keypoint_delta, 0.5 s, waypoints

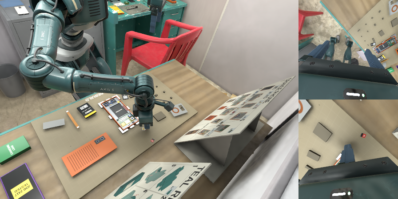R 62 579 411, 16 99 1, 3 1 -100, 0. L 70 340 794, 0 100 0, -25 0 -97, 110. Base. Camera 614, 9 72 69, 99 -12 0

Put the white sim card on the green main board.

R502508500503499505502499496 L500500500 B500500500
